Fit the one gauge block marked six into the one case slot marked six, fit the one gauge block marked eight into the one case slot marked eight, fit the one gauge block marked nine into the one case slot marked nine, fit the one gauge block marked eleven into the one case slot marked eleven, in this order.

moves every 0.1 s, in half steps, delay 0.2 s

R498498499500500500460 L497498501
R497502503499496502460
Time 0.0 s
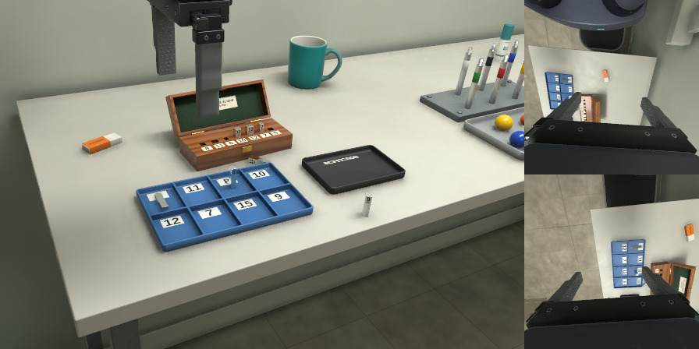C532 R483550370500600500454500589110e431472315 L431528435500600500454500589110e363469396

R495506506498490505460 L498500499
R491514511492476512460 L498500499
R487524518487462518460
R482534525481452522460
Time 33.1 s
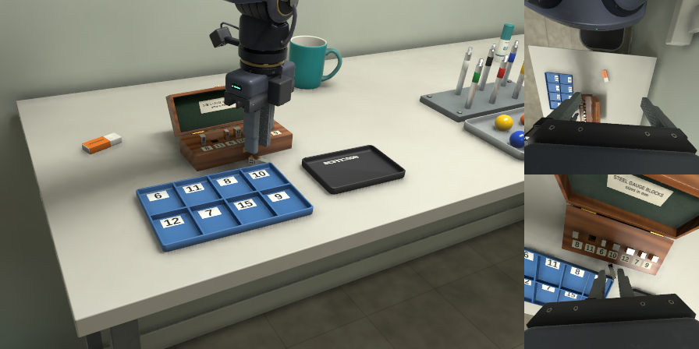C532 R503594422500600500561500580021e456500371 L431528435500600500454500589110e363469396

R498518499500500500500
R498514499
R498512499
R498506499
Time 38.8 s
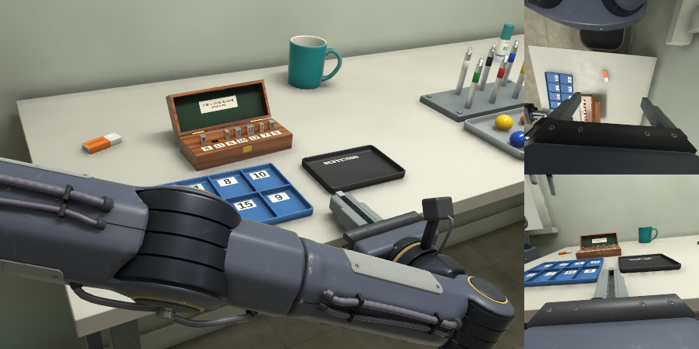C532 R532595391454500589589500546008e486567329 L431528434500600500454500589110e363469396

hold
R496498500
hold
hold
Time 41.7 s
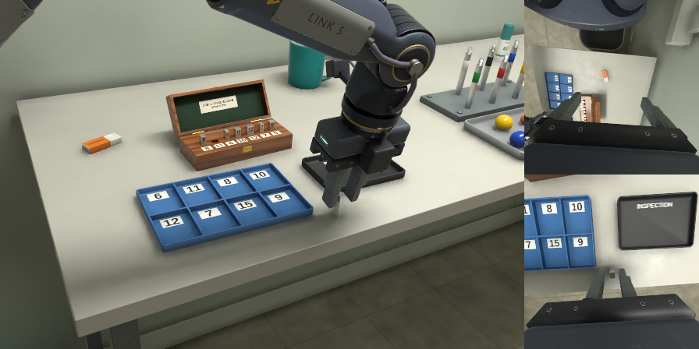C532 R532595390493599514589499546026e472506349 L431528435500600500454500589110e363469396

hold
hold
hold
hold
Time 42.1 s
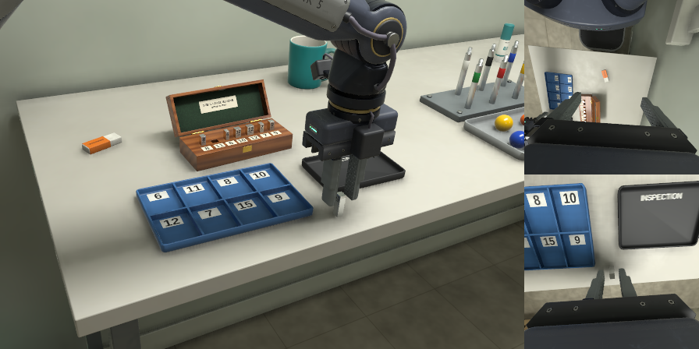C532 R532595390501600500589499546026e467504358 L431528435500600500454500589110e363469396

hold
R498500499
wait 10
R498498499500500500474
hold
hold
hold
hold
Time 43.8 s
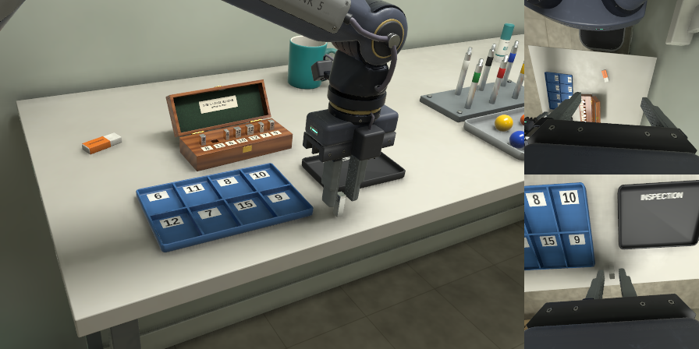C532 R532595390500600500589500547026e468504358 L431528435500600500454500589110e363469396

R498498499
hold
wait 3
R498484499
R498470499
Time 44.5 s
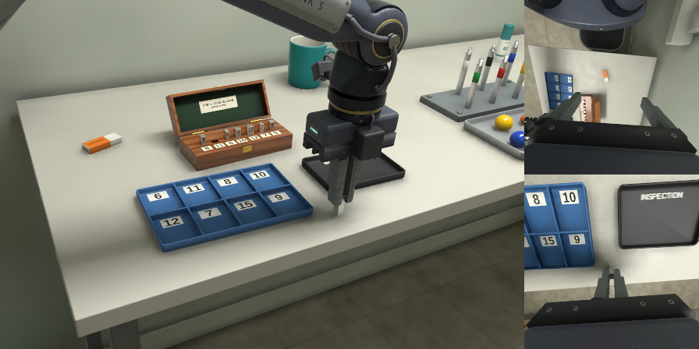C532 R532595390500600500589500547008e468504358 L431528435500600500454500589110e363469396

R497456501500498500500
R494454504500494500500
R481468513498484499500
R467484525498470499500
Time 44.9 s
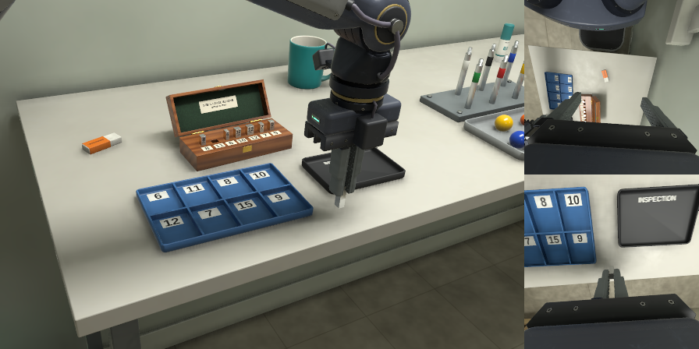C532 R532590390500600500588500547008e466502357 L431528435500600500454500589110e363469396

R452494538499454502500
R441496548500442500500
R436498550500436500500
R431498554500432500500
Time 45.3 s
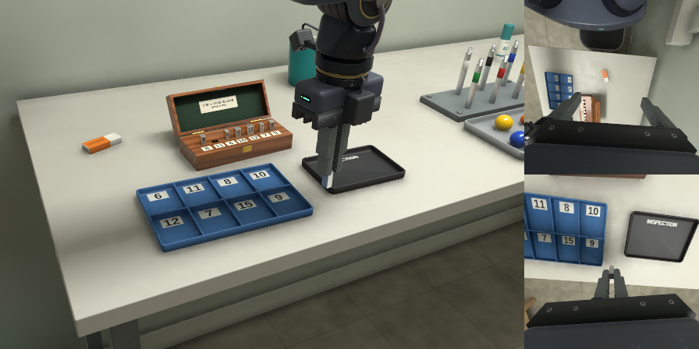C532 R526585395500600500576500565008e463498357 L431528435500600500454500589110e363469396

R431498554500432500500
R431498554500432500500
R432498553499434502500
R430498554499432502500
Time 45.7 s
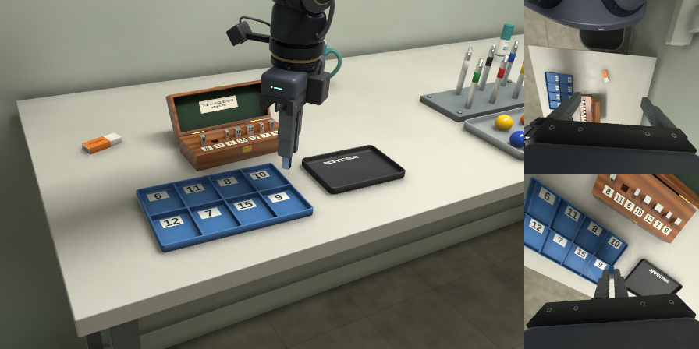C532 R512585406501600500537500593008e458494359 L431528435500600500454500589110e363469396

R433500551500434500500
R435500552500436500500
R441498548500442500500
R449498540500450500500
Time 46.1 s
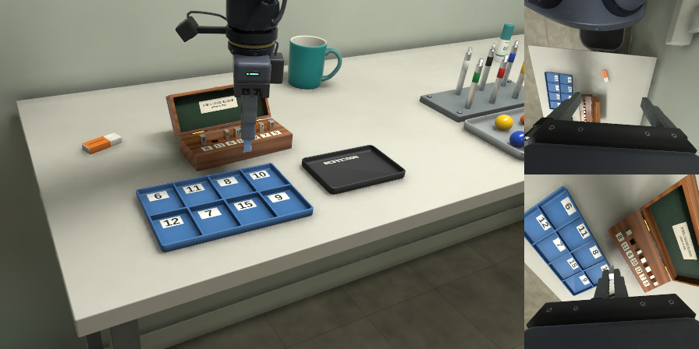C532 R498585417500600500487500599008e454492362 L431528435500600500454500589110e363469396

R464498526502464501500
R478498514502480501500
R491498505500492500500
hold
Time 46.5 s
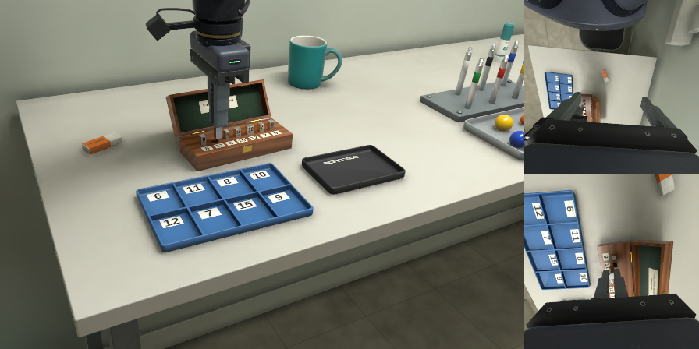C532 R487586426500600500452500588008e452492365 L431528435500600500454500589110e363469396

hold
hold
R498498499
hold
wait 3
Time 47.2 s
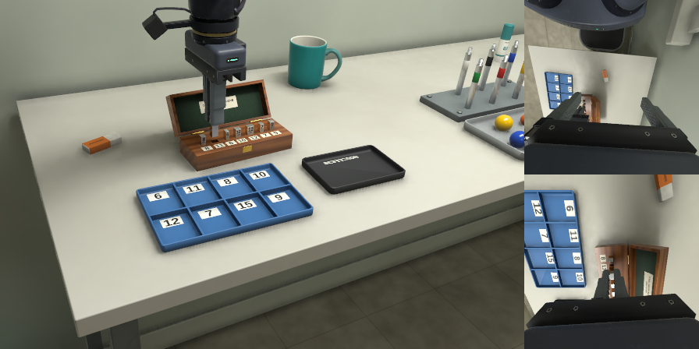C532 R486585427500600500449500586008e452492365 L431528435500600500454500589110e363469396

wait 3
R500500500
R500504500
R500508500
R500510500
R498510499
R498510499
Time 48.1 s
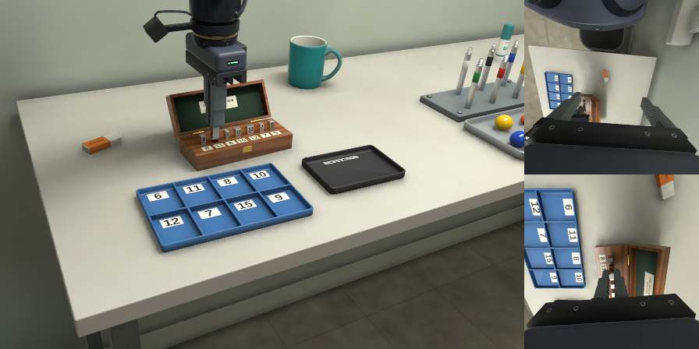C532 R486587427500600500449500586008e453493365 L431528435500600500454500589110e363469396

R499508497
R498510499
R498508499
R498508499
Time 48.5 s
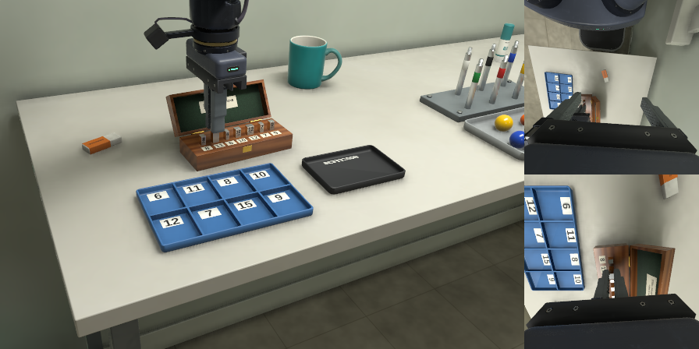C532 R486589427500600500449500586008e453494366 L431528435500600500454500589110e363469396

R498508499
R498510499
R498510499
R498508499
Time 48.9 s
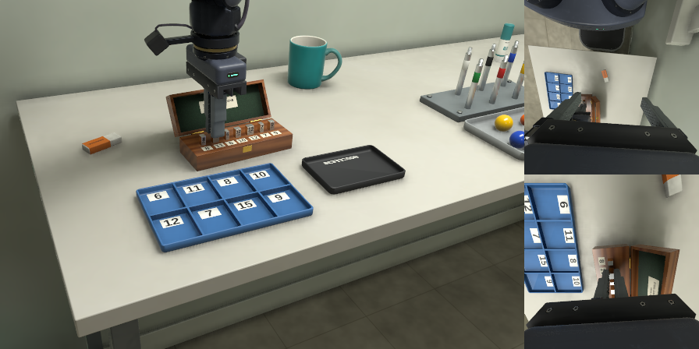C532 R486591427500600500449500586008e453494367 L431528435500600500454500589110e363469396

R498506499
hold
hold
R498500499500500500518
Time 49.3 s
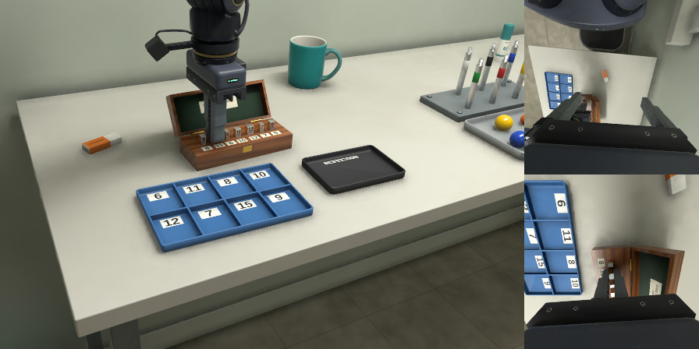C532 R486593427500600500449500586008e454495367 L431528435500600500454500589110e363469396

hold
hold
hold
hold
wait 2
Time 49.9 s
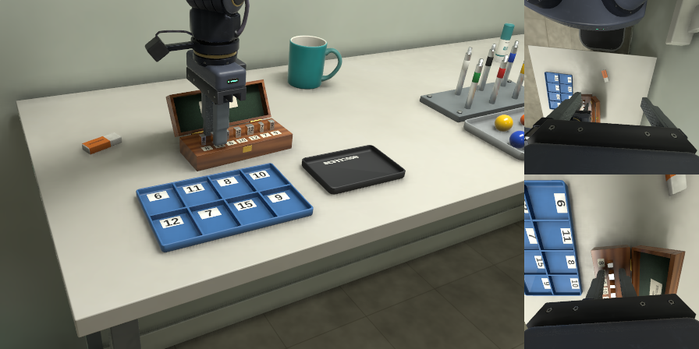C532 R486593427500600500449500586026e454495367 L431528435500600500454500589110e363469396

hold
R498482499500500500514
R498464499
R496440498
R492424494e488474473
R476410485
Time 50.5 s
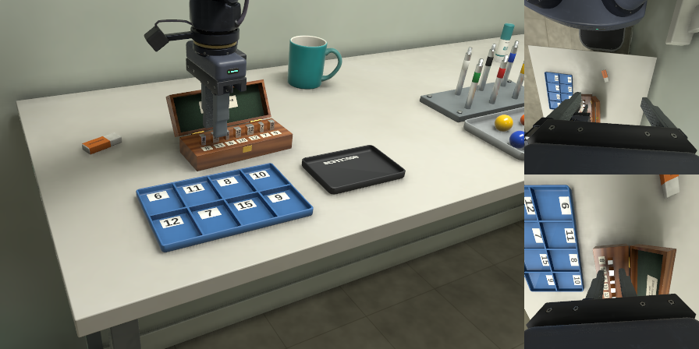C532 R486588427500600500449500586028e453494366 L431528435500600500454500589110e363469396

R459412475
R442426467
R439444466
R451468471500500500500
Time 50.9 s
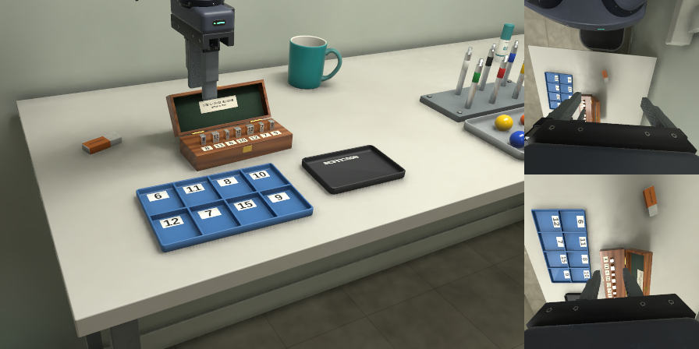C532 R480570423500600500449500586040e448486359 L431528435500600500454500589110e363469396

R469488481
R484498491
hold
hold
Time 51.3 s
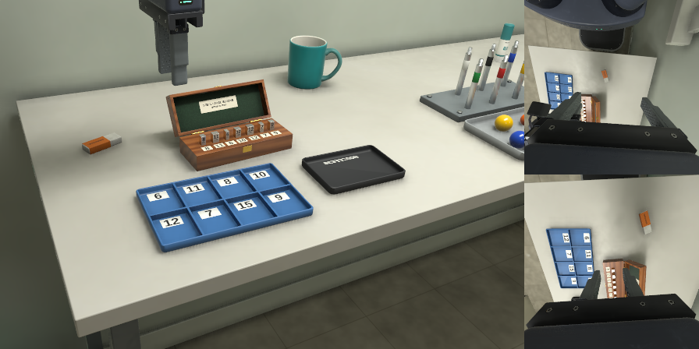C532 R471565418501600500449500586040e442479351 L431528435500600500454500589110e363469396

hold
hold
hold
hold
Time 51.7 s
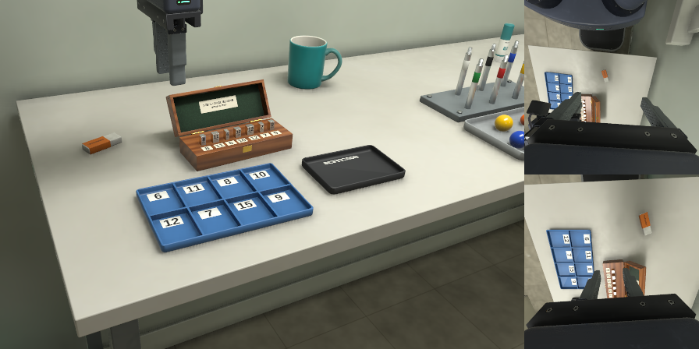C532 R471565418500600500449500586040e442479351 L431528435500600500454500589110e363469396

hold
hold
hold
hold
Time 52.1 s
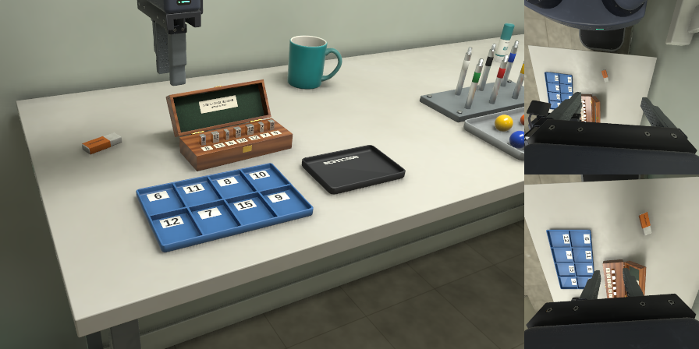C532 R471565418500600500449500586040e442479351 L431528435500600500454500589110e363469396

done
